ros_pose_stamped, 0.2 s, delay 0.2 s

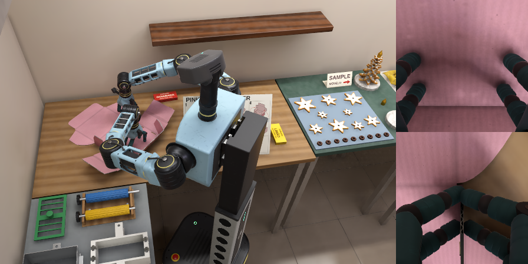R 602 -200 46, 8 -1 -100, -13 -99 0, 0, tips 19 -4 129, 19 6 121, -19 8 122, -19 -8 122. L 457 -60 16, 0 0 -100, -13 -99 0, 81, tips 19 48 131, 19 -49 131, -19 -49 131, -19 48 131. Base. Camera -310 832 1351, 29 -61 -73, -89 -46 3
right_pose: {position: {x: 0.6019, y: -0.2004, z: 0.0458}, orientation: {x: 0.997, y: -0.063, z: 0.039, w: 0.004}}
right_gripper: {position: 0.0000}
right_thumb: {thumb_x: 0.0188, thumb_y: -0.0038, thumb_z: 0.1288}
right_index: {index_x: 0.0186, index_y: 0.0061, index_z: 0.1208}
right_middle: {middle_x: -0.0186, middle_y: 0.0077, middle_z: 0.1215}
right_ring: {ring_x: -0.0186, ring_y: -0.0076, ring_z: 0.1220}
left_pose: {position: {x: 0.4571, y: -0.0605, z: 0.0164}, orientation: {x: 0.998, y: -0.063, z: 0.000, w: 0.002}}
left_gripper: {position: 0.0810}
left_thumb: {thumb_x: 0.0186, thumb_y: 0.0485, thumb_z: 0.1307}
left_index: {index_x: 0.0186, index_y: -0.0487, index_z: 0.1308}
left_middle: {middle_x: -0.0186, middle_y: -0.0488, middle_z: 0.1310}
left_ring: {ring_x: -0.0186, ring_y: 0.0476, ring_z: 0.1312}
base: {forward: 0.0000, left: 0.0000, turn_left: 0.000}

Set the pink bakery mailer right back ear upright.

right_pose: {position: {x: 0.5734, y: -0.1977, z: 0.0681}, orientation: {x: 0.991, y: -0.062, z: 0.119, w: 0.007}}
right_thumb: {thumb_x: 0.0188, thumb_y: -0.0018, thumb_z: 0.1278}
right_index: {index_x: 0.0186, index_y: 0.0005, index_z: 0.1224}
right_middle: {middle_x: -0.0186, middle_y: 0.0027, middle_z: 0.1236}
right_ring: {ring_x: -0.0186, ring_y: -0.0026, ring_z: 0.1240}
left_pose: {position: {x: 0.4564, y: -0.0599, z: 0.0060}, orientation: {x: 0.998, y: -0.063, z: 0.001, w: 0.000}}
left_gripper: {position: 0.0801}
left_index: {index_x: 0.0186, index_y: -0.0477, index_z: 0.1308}
left_middle: {middle_x: -0.0186, middle_y: -0.0478, middle_z: 0.1308}
left_ring: {ring_x: -0.0186, ring_y: 0.0482, ring_z: 0.1313}
base: {forward: 0.0000, left: 0.0001, turn_left: 0.000}
